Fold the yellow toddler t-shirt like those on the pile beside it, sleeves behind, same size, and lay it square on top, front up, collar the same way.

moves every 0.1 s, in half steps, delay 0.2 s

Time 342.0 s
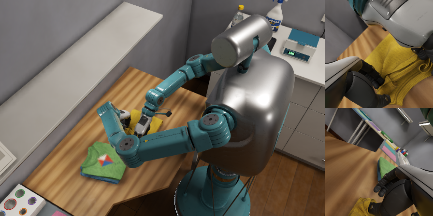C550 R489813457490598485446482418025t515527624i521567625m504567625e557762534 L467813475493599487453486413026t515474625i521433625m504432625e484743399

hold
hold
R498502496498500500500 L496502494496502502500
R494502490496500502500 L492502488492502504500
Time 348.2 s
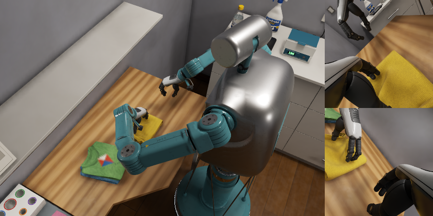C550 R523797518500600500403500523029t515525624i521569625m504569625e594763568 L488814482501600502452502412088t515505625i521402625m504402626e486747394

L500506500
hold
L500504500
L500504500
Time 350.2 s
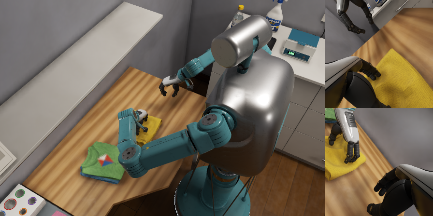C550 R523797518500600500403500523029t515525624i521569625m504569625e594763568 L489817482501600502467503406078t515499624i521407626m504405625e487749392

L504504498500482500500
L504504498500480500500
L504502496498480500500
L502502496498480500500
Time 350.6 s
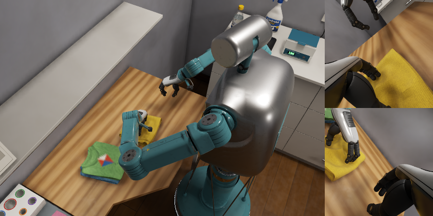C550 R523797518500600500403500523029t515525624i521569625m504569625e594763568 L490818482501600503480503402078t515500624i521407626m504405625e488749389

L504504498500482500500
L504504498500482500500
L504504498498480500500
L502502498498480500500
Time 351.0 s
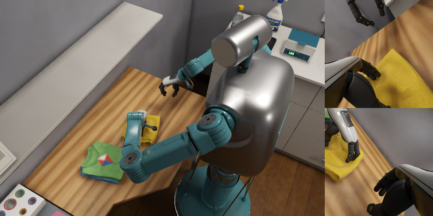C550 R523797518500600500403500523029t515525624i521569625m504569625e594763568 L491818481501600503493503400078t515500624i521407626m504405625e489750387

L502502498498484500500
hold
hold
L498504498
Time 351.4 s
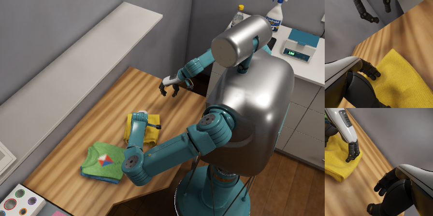C550 R523797518500600500403500523029t515525624i521569625m504569625e594763568 L491817481500600502506502400078t515500624i521407626m504405625e490753386

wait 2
L500504498498496500500
L502504498498488500500
L502504496498482500500
L504504496498480500500
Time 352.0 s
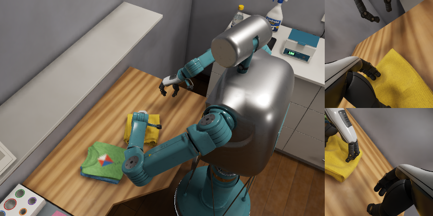C550 R523797518500600500403500523029t515525624i521569625m504569625e594763568 L491818481500600502508502400078t515500624i521407626m504405625e491753385

L504504496498478502500
L504504496498478502500
L502504496498480500500
L502504496498480500500
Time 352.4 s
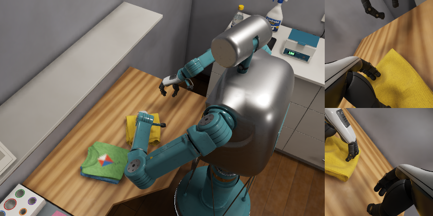C550 R523797518500600500403500523029t515525624i521569625m504569625e594763568 L492818480499600502522502403078t515500624i521407626m504405625e493756384

L502504498498480500500
L504504498500480500500
L504504496498478500500
L504504496498478500500
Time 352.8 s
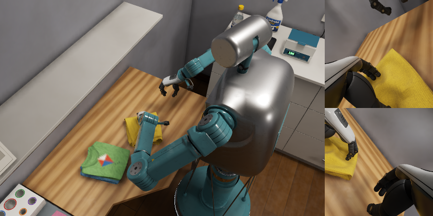C550 R523797518500600500403500523029t515525624i521569625m504569625e594763568 L493818480499600502536502407078t515500624i521407626m504405625e495759384

L504504498498480500500
L504504498498480500500
L504504496498480500500
L504504496498480500500
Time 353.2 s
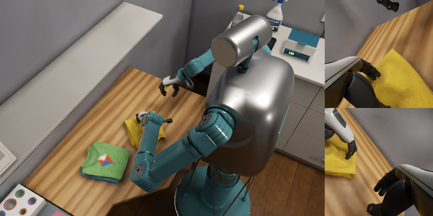C550 R523797518500600500403500523029t515525624i521569625m504569625e594763568 L494818480498600502549503413078t515500624i521407626m504405625e498763384

L504506496498478498500
L504504496498478498500
L504504496498480500500
L504506496498480500500
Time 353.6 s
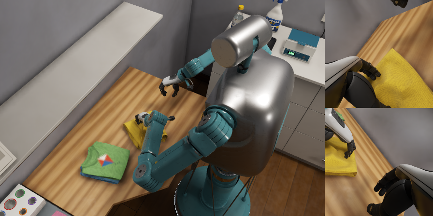C550 R523797518500600500403500523029t515525624i521569625m504569625e594763568 L495818479499600502562503421078t515500624i521407626m504405625e500766386

L504504496498480500500
L504504496498480500500
L504506498498478498500
L504504498498478498500
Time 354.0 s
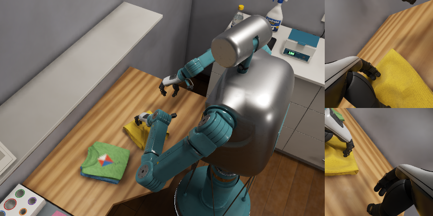C550 R523797518500600500403500523029t515525624i521569625m504569625e594763568 L495818479498600502572503431078t515499624i521407626m504405625e502769387

L504504496498484500500
L502504496498492500500
hold
hold
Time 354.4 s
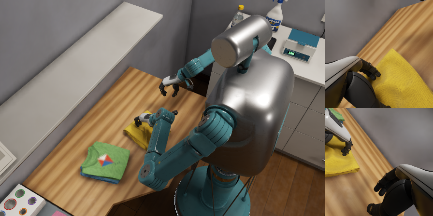C550 R523797518500600500403500523029t515525624i521569625m504569625e594763568 L496818478497600502580503440078t515499624i521407626m504405625e505772390

hold
R500500500500502500500 L500494500
R498500500498502498500 L500480500
R496502498498502498500 L500468500
R494502496500502498500 L498462500t501497501i500503500m500502500
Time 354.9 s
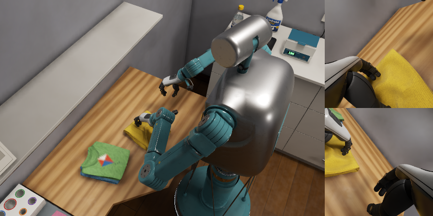C550 R523797518501600500403501523029t515525624i521569625m504569625e593763568 L496817478498600501581503441078t515499624i521407626m504406625e505773390

R492504496500502496500e484496496 L494474500498504498500t501486501i500510500m500506500
R490502496 L492488502498506498500t500495500i500503500m500505500
R494502498 Lt500494499i500505500m500508500
L498500500t500493499i500508500m500512500
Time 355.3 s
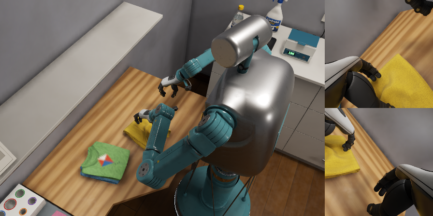C550 R522797517503600499403503525029t515525624i521569625m504569625e591763567 L495811478499600500580501439065t515492625i521413626m504410625e503771391

Lt500491500i500510500m500512500
L500500500t500490500i500511500m500512500
Lt500490500m500505500
Lt500498500i500507500m500505500
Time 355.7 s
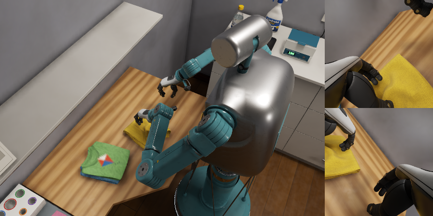C550 R521798517503600499403503525029t515525624i521569625m504569625e591762567 L495810478499600500579501439047t515484625i521422626m504423625e502770391

Lt500497500m500504500
Lt500494498i500506498m500503499
Rt500499500i500501500m500501500 Lt499500500i501501500m500501500
L494498500498504500500t499500500
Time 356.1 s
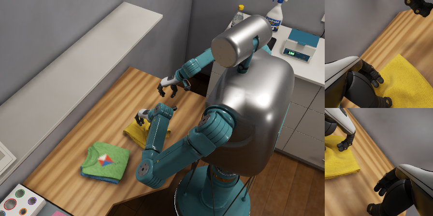C550 R521798517503600499403503525029t515525624i521569625m504569625e591762567 L495810478499600500579501439033t515478625i521430626m504430625e502770391

R498500498500500498500 L486496500498510498500t500501501
R494502498 L482494500498512498500i500499500
R490504496500500496500 L480494500496512498500
R486506492498500496500 L478494502496514496500
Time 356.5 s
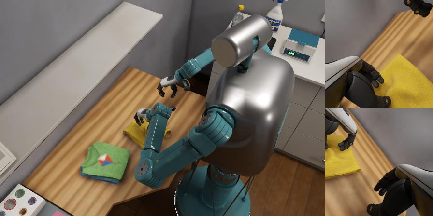C550 R521798517504600499403504525031t515524624i521570625m504570625e590762566 L493810478499600499576500435031t515476624i522431626m504430625e501769390

R480506490498500496500 L476494502496516496500
R474508486 L474494500496516496500
R468512484500498496500 L472494500496518496500
R464516480 L472494500496518496500
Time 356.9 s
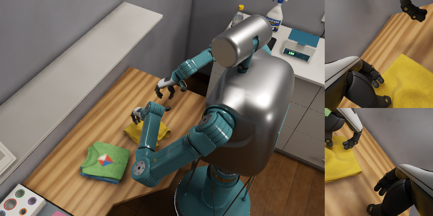C550 R518799515507600498403507525031t515524624i521570625m504570625e587763565 L489809479501600496569496428031t515476625i521430626m504430625e498766389

R458518478498500496500 L472496500496518498500
R454518476498500496500 L472500500496518498500
R452518474 L472502502496518496500
R450520472500500498500 L474504502496518496500
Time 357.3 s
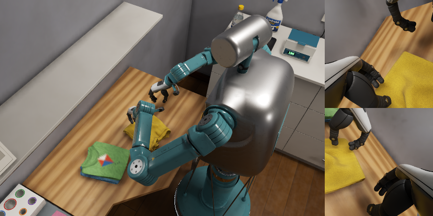C550 R510802511510599498403510524031t515524624i521570625m504570625e580764559 L483808478503600493559492419031t515476625i521430626m504430625e495761389

R450520472500500496500 L474504502496518496500
R452518474 L476506500496518496500
R456516476498500498500 L476504500496516496500
R462514480498498498500e470492474 L478506500498514498500
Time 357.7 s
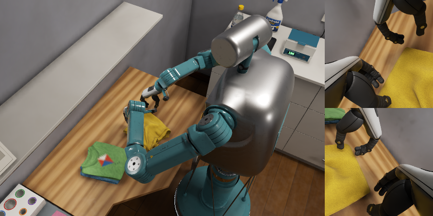C550 R499806505513599497404513524031t514524624i521570625m504570625e571765551 L477808479505599489547488413031t515476625i521430626m504430625e493758390

R468512484 L480504502498512498500
R478510488500500498500 L484504500498510498500
R486506492 L486504500498508498500
L492502500498506500500
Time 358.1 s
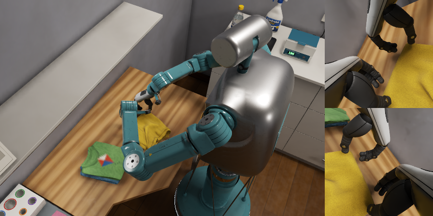C550 R492809501514599497404515523031t515524624i521570625m504570625e565764545 L473809479505599486538485409031t515476625i521430626m504430625e491756391

L498500502500502500500
hold
hold
R498510500t501498500i500501500m500501500 L500508500t500501500
R496518502i500502500m500502500 L498518502t500502500i500498500m500498500
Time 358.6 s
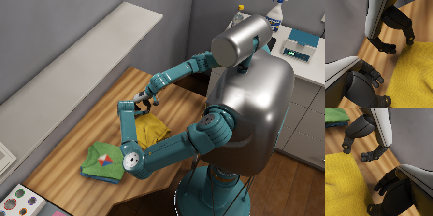C550 R490810500515599497404515523031t514524624i521570625m504570625e563764544 L471810479506599486535484408031t515476625i521430626m504430625e491756392

R498522500 L498522502
R500522500t500499500 L500522502
R500522500 L502522500
R500518500 L500520500
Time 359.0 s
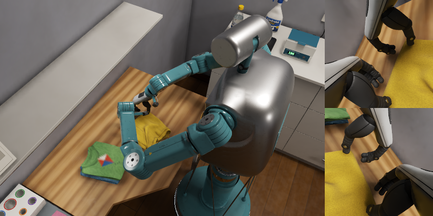C550 R490813500515599497404516523034t515522624i521572625m504572625e564765543 L471813479506599486535485408034t515477625i521429626m504429625e491757393

R500512500 L500512500
L500504500
hold
hold
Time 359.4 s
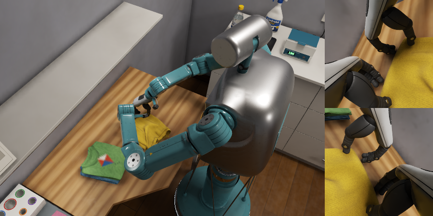C550 R490817501515599497404515523035t515522624i521572625m504572625e564766542 L471817479506599486535484408035t515478625i521428626m504428625e492758393

L500502500
R500504500 L500504500
R502506500 L500504498
R502506500 L500504498
R500506500
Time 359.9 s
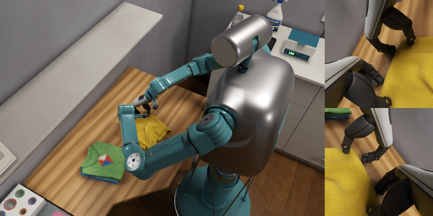C550 R490817500515599497404515523035t515522624i521572625m504572625e564766542 L471817479506599486535485408035t515478625i521428626m504428625e492758393

R500506500 L500504500t501501499
R502506500 L500504500
L500506500
hold
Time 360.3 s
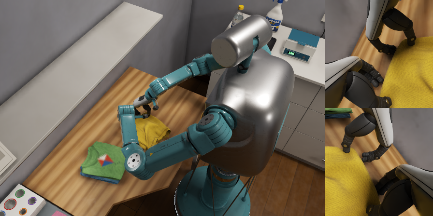C550 R490818500515599497404515523035t515522624i521572625m504572625e565767542 L471818479506599486535484408035t515478624i521428626m504428625e492759393

R500504500
hold
Rt500499501 Lt500500501
Ri501500501
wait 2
Lt499499500
Rt499500500 L500504498
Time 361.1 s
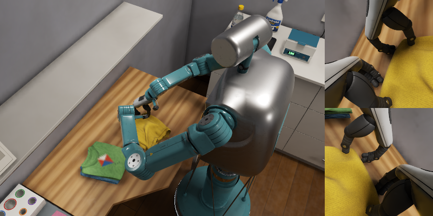C550 R490818500515599497404515523035t515521625i521571626m504572625e565767542 L471818479506599486535485408035t515478624i521428626m504428625e492759393

Rt500502500i500499500m500498501 Lt500498500i500502500m500501500
R504506500t500503499m500498500 L500506496t500495499i500504499m500502499
R506506498t500504500i500497500m500497500 L502506496t501489498i499508498m500504499
Rt500505499i500496499m500499499 L502506494t501482495i499512497m500506498
R506506500t501513497i499491498m500497499 Lt501480494i499512497m500507498
R506506500t502522494i499486496m500494498 L500504496t502476491i500515495m500509497
Rt503529489i499482494m500491497 L502504496i500512496m500508498
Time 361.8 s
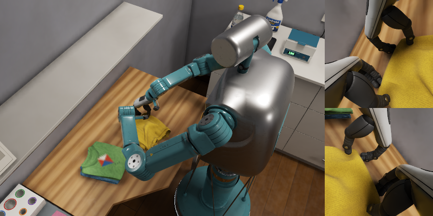C550 R491818500515599497404515523029t515525625i521569626m504569625e565767542 L472818478506599485535484408020t516469623i521436624m504432624e493759393

R504506500t502523491m500492497 L502504496t501487496
R506506500t502517493i500488496m500494499 L500506496i499511497
Rt502515494 L500506494t501490497i499510497m500503500
R506508500t502518492i499486495m500495499 L502506494t501490496i500511497m500504500
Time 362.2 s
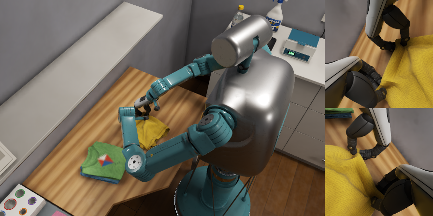C550 R492818500515599497404515523005t516540621i520559623m504562622e566767542 L472819478505599486535485407003t516459620i521441623m504440622e493759392

R506508500t502516494i499486496 L502506494t501491497
R508508500t502521490i499483494m501493498 L502506492t501484493i499515494m501506498
R508508500t503523489i499481493m501492498 L502508492t502478490i499519492m501508497
R508508500t503524489i499480492 L502506492t502477489m501508497
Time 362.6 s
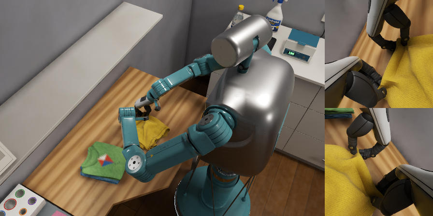C550 R492818500514599497404515523004t516541621i520559624m504560623e566768542 L472819477505599486535485407002t517459621i521441624m504441623e493759391

R510508500t503525488m500492497 L502506490498500500500i498520492m500508497
Lt501477489
Rt503526487i501479491m500492497 Li498521491m500509496
Lt503476488
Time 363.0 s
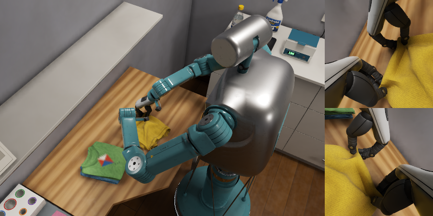C550 R493818499514599496404515523003t516541622i519559624m504559623e567768543 L473818476505599486535485407001t517458621i522441624m505442624e493759390

Li504521491m501508497
L498508494
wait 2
Li504522491
hold
